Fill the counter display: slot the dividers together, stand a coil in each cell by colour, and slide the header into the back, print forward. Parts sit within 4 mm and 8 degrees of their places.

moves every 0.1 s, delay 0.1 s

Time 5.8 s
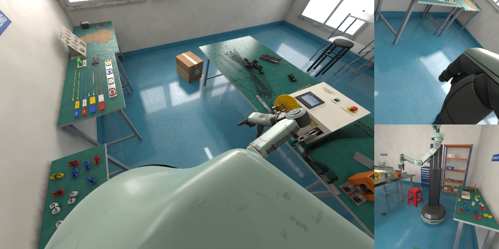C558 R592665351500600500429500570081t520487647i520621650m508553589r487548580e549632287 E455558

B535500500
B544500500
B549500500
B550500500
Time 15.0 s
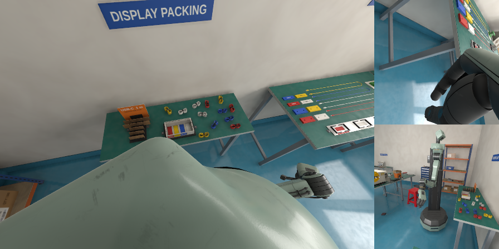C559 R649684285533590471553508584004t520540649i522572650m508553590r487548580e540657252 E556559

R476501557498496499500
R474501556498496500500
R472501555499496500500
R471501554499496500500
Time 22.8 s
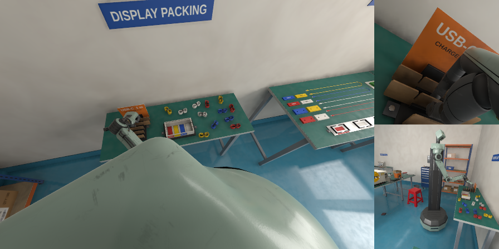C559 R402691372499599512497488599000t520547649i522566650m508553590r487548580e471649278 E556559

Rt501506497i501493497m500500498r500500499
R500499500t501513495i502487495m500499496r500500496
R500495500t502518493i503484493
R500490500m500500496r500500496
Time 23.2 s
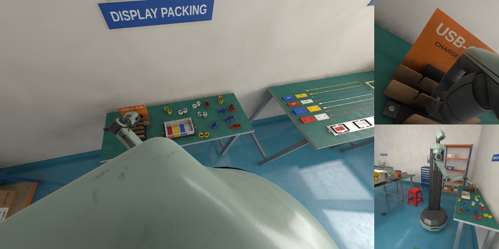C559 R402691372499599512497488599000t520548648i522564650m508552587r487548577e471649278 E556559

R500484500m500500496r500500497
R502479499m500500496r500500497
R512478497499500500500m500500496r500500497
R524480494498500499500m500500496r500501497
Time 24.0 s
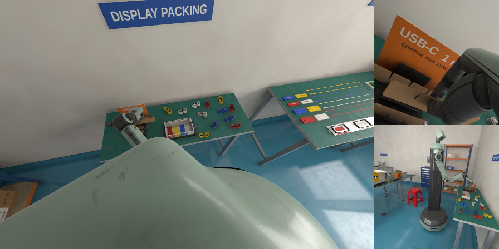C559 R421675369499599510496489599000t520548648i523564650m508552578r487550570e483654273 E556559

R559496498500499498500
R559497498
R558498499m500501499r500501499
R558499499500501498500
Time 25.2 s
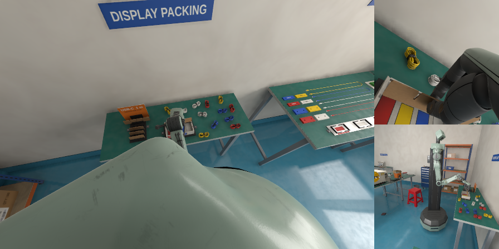C559 R479676368504599513497487599000t520548648i523564650m508554576r487551567e504661257 E556559

R500500500
hold
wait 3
R499500499
Rt503516494
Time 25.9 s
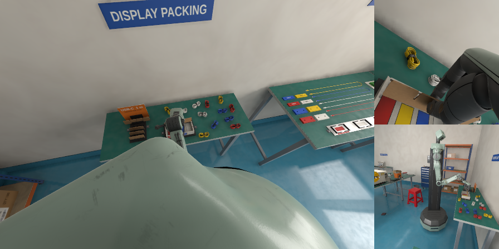C559 R479676368504599513497487599000t520548648i523564650m508554576r487551567e504661257 E556559

hold
hold
R501503501500501499500
R501506501500502498500
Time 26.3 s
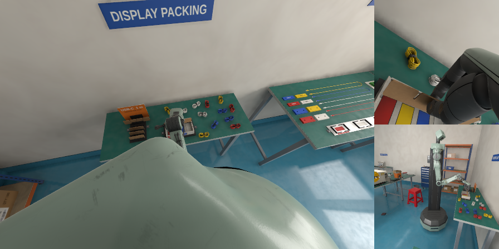C559 R479677368505599513498487599000t520548648i523564650m508554576r487551567e504661257 E556559

R500506501
R500506500
R499505500
R499505500500500501500
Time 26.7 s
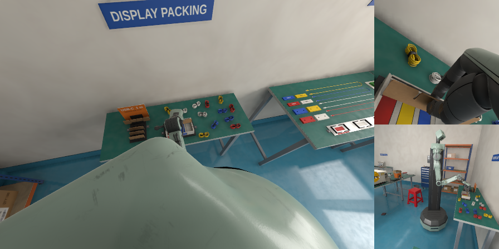C559 R479679368506599513499487599000t520548648i523564650m508554576r487551567e504661256 E556559

R500505499500500503500
R502505500500500504500
R502508500500500503500
R501512500499500502500
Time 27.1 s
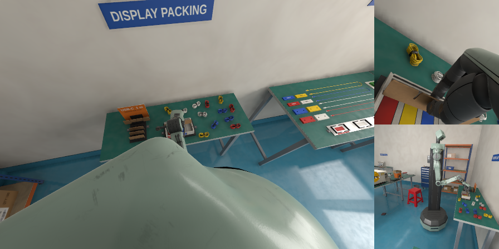C559 R479682368502599513499487599000t520548648i523564650m508554576r487551567e505662255 E556559

R501517500
R501520500
R500517500
R500510500
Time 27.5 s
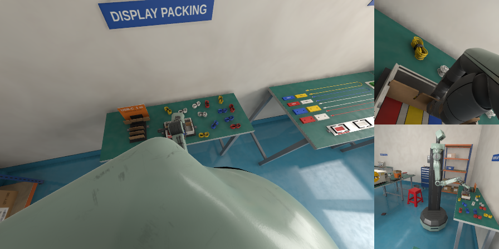C559 R479690368501599512499488599000t520548648i523564650m508554576r487551567e506662252 E556559

R500505500
hold
hold
Rt503512496i501488496
Rt501504499i500496499
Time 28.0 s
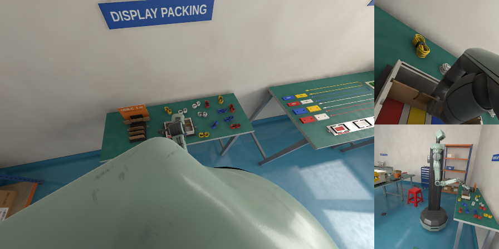C559 R479691368501599512499488599000t520548648i523564650m508554576r487551567e506662252 E556559

Rt500499500i501500500
Ri501500500
Rt500499500i500501500
hold
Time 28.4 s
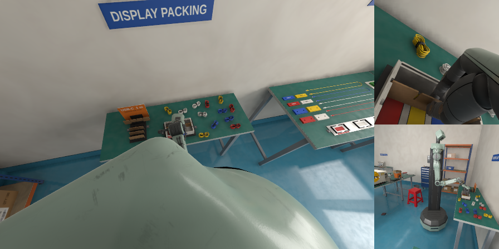C559 R479691368501599512499488599000t520546648i523565650m508554576r487551567e506662252 E556559

Rt500497499i499503499
Rt500494500i499507499m500499504r500499504
Rt500493500i499508499m500497505r500499506
Rt500496501i499505501m500499509r500499506
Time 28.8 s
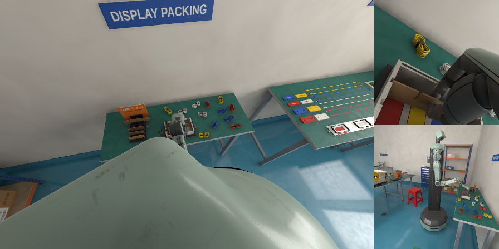C559 R479691368501599512499488599002t520541648i522571649m508553579r487550570e506662252 E556559

R500498500m500500507r500499507
R500492500i499500501r500499506
R500485500m500499504r500499505
R500479499m500500503r500499503
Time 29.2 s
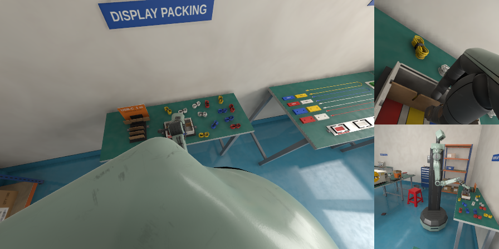C559 R479688368501599512499488599004t520540649i521573650m508552587r487549578e506662253 E556559

R497477499m500500503
R483482499502501499500
R466488500504503498500
R454493505504505495500
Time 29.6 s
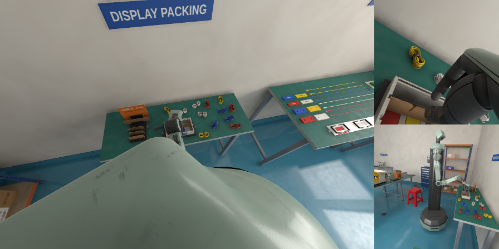C559 R472680368503599515501485599004t520540649i521573650m508552589r487548579e503661256 E556559

R447496512503506493500
R443496514503505495500
R441495513504503497500
R441495511505500500500
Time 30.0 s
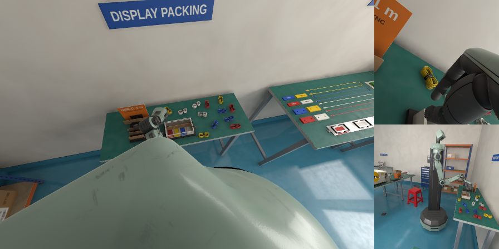C559 R448678373512597520507479598004t520540649i521573650m508552589r487548579e491658267 E556559

R441496509505497503500
R441497506506495506500
R442498504507493508500
R444500501508492509500
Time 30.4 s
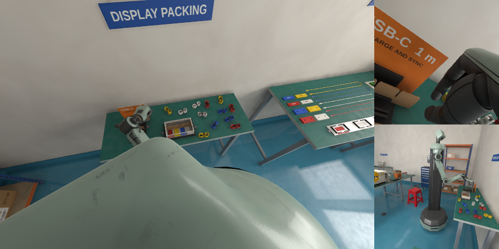C559 R421676377504596529503471596004t520540649i521573650m508552589r487548579e480654272 E556559

R446502498508493508500
R458508499506495506500
R474514504504497504500
R488512504
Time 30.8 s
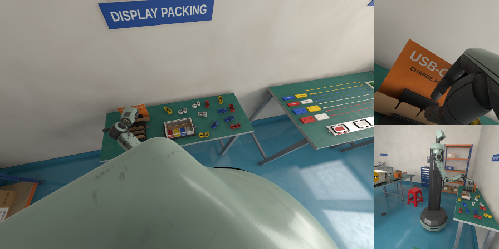C559 R401679378494592538499462593004t520540649i521573650m508552589r487548579e474652273 E556559

R497505502
hold
hold
hold
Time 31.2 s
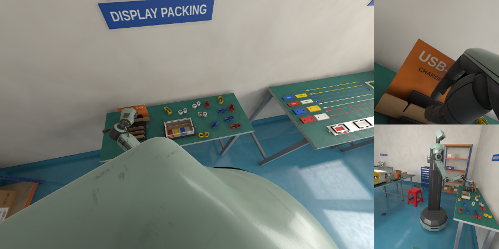C559 R400681378493592538499462592004t520540649i521573650m508552589r487548579e474652273 E556559

hold
hold
R501499501
hold
hold
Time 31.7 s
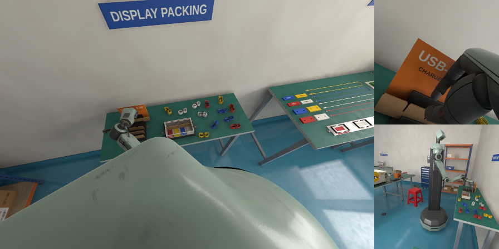C559 R400681378493592538499462592004t520540649i521573650m508552589r487548579e474652273 E556559

hold
R500509501
R499518503
R499521504
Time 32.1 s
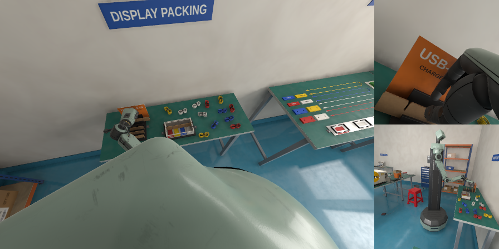C559 R400685379493592538499462592004t520540649i521573650m508552589r487548579e474651273 E556559

R499519504t499502500i500497500
R499513503t500505500i501494500
R500507501t500505500i501494500
R500503500t500505500i501494500
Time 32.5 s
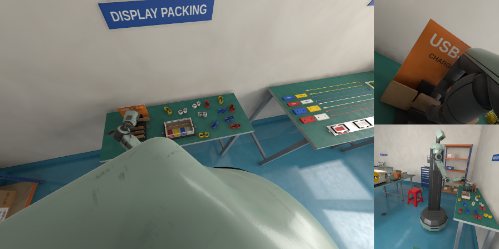C559 R400691380493592538499462592000t520543649i522568651m508552589r487548579e473651274 E556559

Rt500505500i501494500
Rt500505500
Rt500503499i500495499
Rt501510496i502489496m500500497r500500498
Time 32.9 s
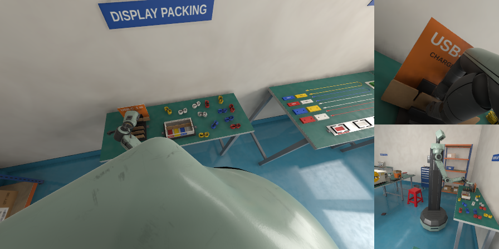C559 R400691380493592538499462592000t519546650i522565651m508552589r487548579e473651274 E556559

Rt502516494i503483493m500500496r500500496
Rt502519493i503483493
Rt502519493i502483493m500500496r500500496
Rm500500496r500500497
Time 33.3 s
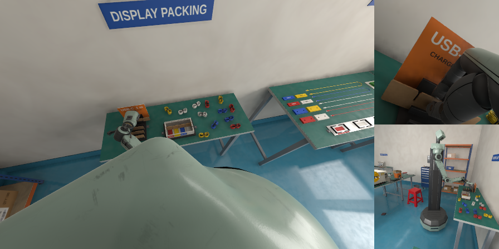C559 R400691380493592538499462593000t519547648i522563650m508552585r487548575e473651274 E556559

R499499500m500500496r500500497
Rm500500496r500501497
hold
Rm500500496r500501497
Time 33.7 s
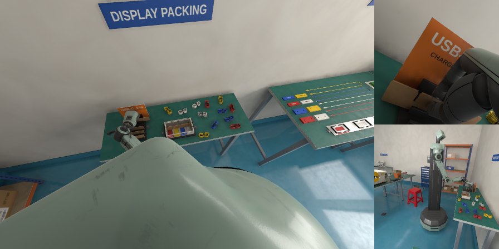C559 R400691380493592538499462593000t519547648i522563650m508552580r487549571e473651274 E556559

hold
R500497500m500501497r500501497
R500493500
R500487500
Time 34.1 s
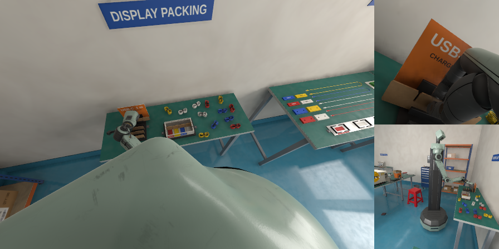C559 R400689380493592538499462593000t519547648i522563650m508553576r487550568e473651274 E556559

R500481500m500501499r500502499
R507478499500501498500
R520479496499502494500
R535482492500502490500
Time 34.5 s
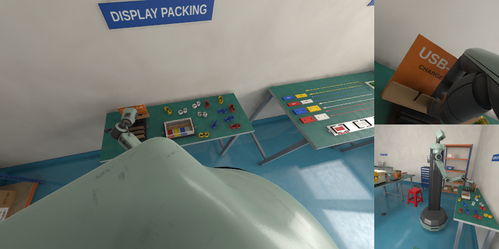C559 R404680379497593538499462593000t519547648i522563650m508554576r487552567e474652273 E556559

R548485488502500486500
R556489486503499484500
R558492485504499486500
R559495485502500490500
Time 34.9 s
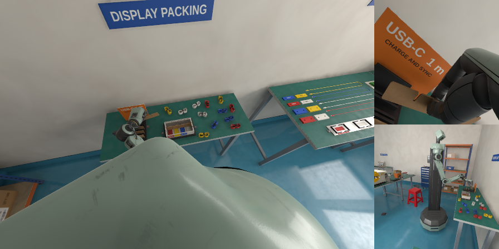C559 R428675374516589542490459591000t519547648i522562650m508554576r487552567e486658265 E556559

R560496485500500493500
R561497486497501497500
R562498486494502502500
R560499486492502506500
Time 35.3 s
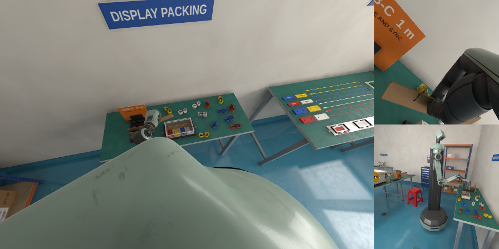C559 R455673367519591538489464592000t519547648i522562650m508554576r487552567e501661254 E556559

R555499487491502509500
R550500489490502510500
R543504489490502509500t504518494i503484494
R533507491492501507500
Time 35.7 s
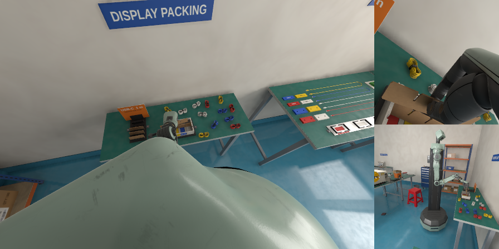C559 R476674361506597524495476597000t519547648i522563650m508554576r487552567e507662246 E556559

R517506495496501504500
R505504498
R500503500499500499500
hold
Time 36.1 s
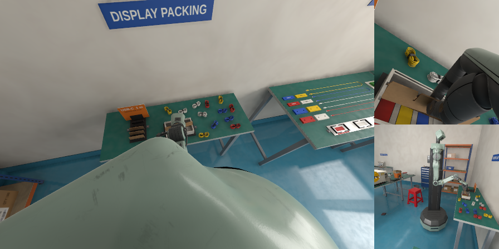C559 R481676360502598520497480598000t520547649i523563650m508554576r487552567e508662244 E556559

R500500500500500500500
hold
R500500500500501500500
R500501501500503500500
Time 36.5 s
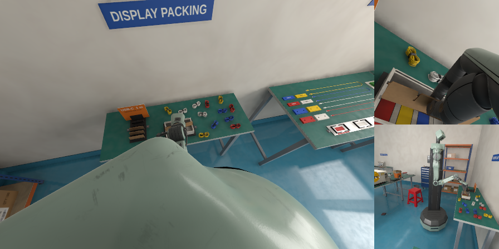C559 R481676360502598520497480598000t520547649i523563650m508554576r487552567e508662245 E556559

R500502502501503499500
R500503501501502499500
R500504500500501500500
R500505500
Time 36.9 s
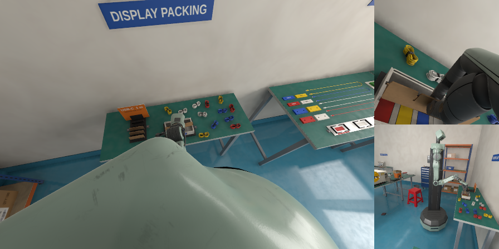C559 R481678360504598520500480598000t520547649i523563650m508554576r487552567e508662244 E556559

R500505500
R499505500
R499505499500500501500
R500505499499500503500
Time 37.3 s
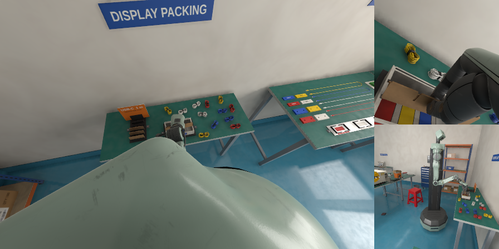C559 R481680360503598520500480598000t520547649i523563650m508554576r487552567e509662243 E556559

R502505500499500504500
R502508501500500503500
R502512500500500502500
R501518500
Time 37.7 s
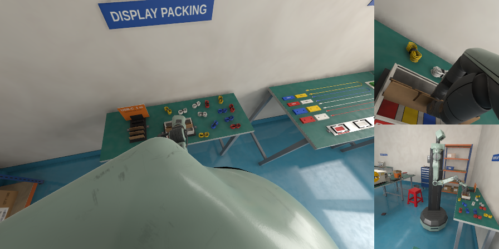C559 R481684360498598519501481598000t520547649i523563650m508554576r487552567e509662242 E556559

R500520500
R500516500
R500510500
hold
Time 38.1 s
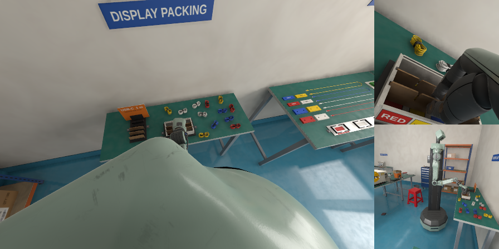C559 R481691360498598519501481598000t520547649i523563650m508554576r487552567e510662240 E556559

hold
hold
Rt503513496i501488496
Rt501504499i500497499
Rt500499500i500501500
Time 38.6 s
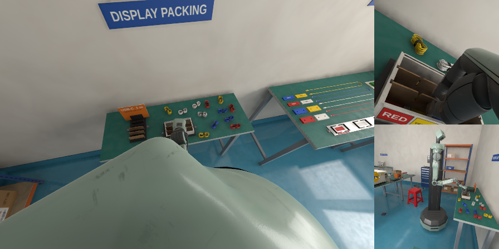C559 R481691360498598519501481598000t520547649i522563650m508554576r487552567e510662240 E556559

hold
Ri500501500
Rt500499500
Rt500497500i500503500
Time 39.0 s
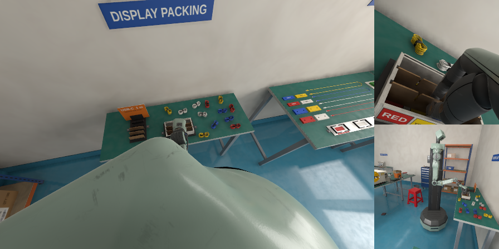C559 R481691360498598519501481598000t519545649i522565651m508554576r487552567e510662240 E556559

Rt500492500i499509499m500499505r500498504
Rt500491499m500500505r500499506
Rt501491500i499506500m500499509r500499506
Rt501491500m500500505r500499507
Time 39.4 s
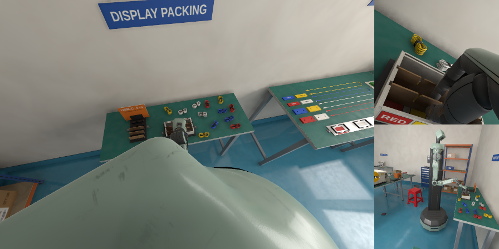C559 R481691360498598519501481598000t520542647i522569649m508554580r487551572e509662240 E556559

Rt500491501i499505501m500501505
R500501499t499491501i499504501m500500503r500498505
R500495498t499491502i499504501m500500503
R500487498t499491502i499504501r500499502
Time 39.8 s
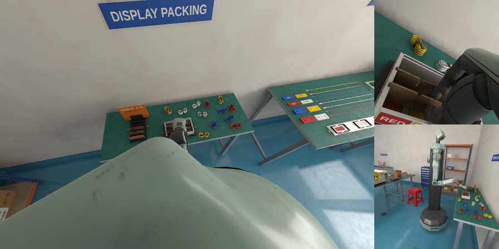C559 R481690360498598519501481598005t520539647i521572650m508553586r487549578e509662240 E556559

R500479500m500500502
R496477499500500499500t499498501i500499500
R483483496499501497500t500505500
R469490494498502495500t500507500i500498500m500499501
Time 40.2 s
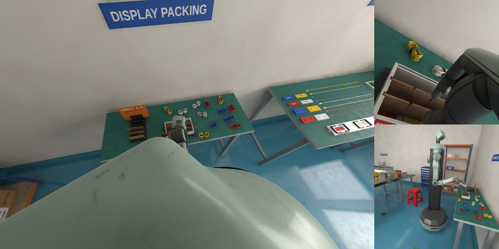C559 R479681360499598519502481598013t519532649i521575651m508553588r487548580e508662244 E556559

R461495496497504492500t500507500
R457498498496505491500t500504500
R452498497496505491500
R447496494496504492500
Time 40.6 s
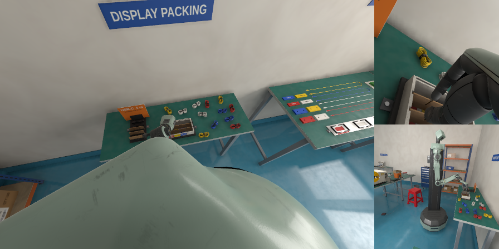C559 R462679357512598514506485599005t519539649i521573651m508552589r487548580e500661255 E556559

R445494491497502494500
R445494490498499497500
R446495488499497500500
R447496487500494504500
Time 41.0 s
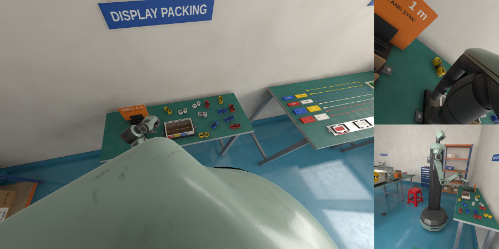C559 R438677353520597511507488599004t519539649i521573651m508552589r487548580e486658263 E556559

R449497486501493505500
R452499485502493505500
R461504488501494504500
R475512495500496502500
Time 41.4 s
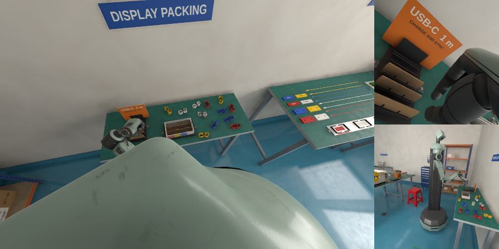C559 R416676347514598515498485599004t519539649i521573651m508552589r487548580e479656263 E556559

R487512500
R495506501
hold
R501500500
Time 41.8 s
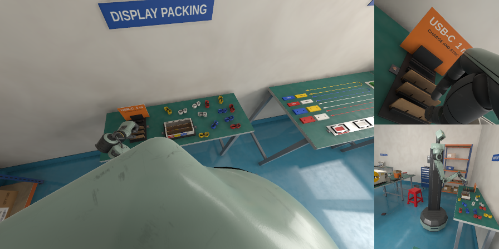C559 R410680346513598515496486599004t519539649i521573651m508552589r487548580e477655263 E556559

hold
hold
R500509500
R500518500
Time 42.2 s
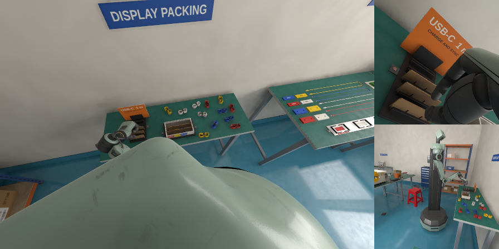C559 R410681346512598515496486599004t519539649i521573651m508552589r487548580e478656263 E556559

R501521500
R501519500t500503500i500496500
R501513500t500506500i501493500
R500508500i501493500
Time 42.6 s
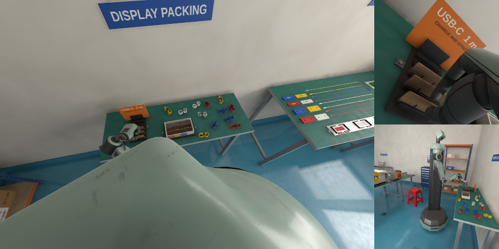C559 R411689346512598515496486599002t519541649i521572651m508552589r487548580e480656262 E556559

Rt500506499i501492499
Rt500506499
Rt500502499
Rt500507498i501492498m500500499r500500499
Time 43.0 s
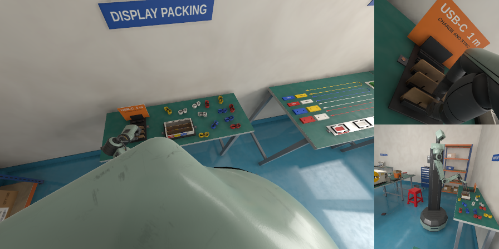C559 R411691346512598515496486599000t519546649i522565651m508552589r487548580e480656262 E556559

Rt501513495i502486494m500500496r500500496
Rt502518493i503482492
Rm500500496r500500496
R500495500i503483493m500500496r500500497
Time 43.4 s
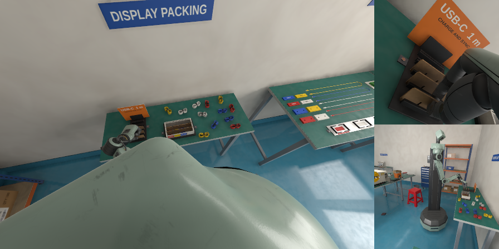C559 R411691346512598515496486599000t519548648i522563650m508552586r487548576e480656262 E556559

R500490500t502516494m500500496r500500497
R500484500m500500496r500500497
R502479500500499500500i503482493m500500496r500501497
R508477500500491500500
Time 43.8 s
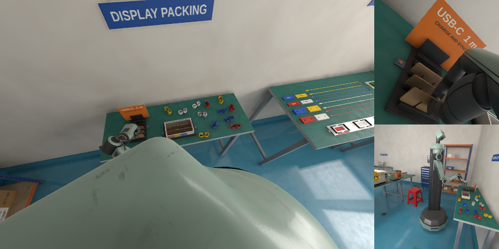C559 R411685346512598515495486599000t519548648i522563650m508553581r487548572e479656263 E556559

R515478500499483499500m500500497r500501497
R525480502497478498500
R531482506496475498500t503517494m500501498r500501498
R535486508496474498500
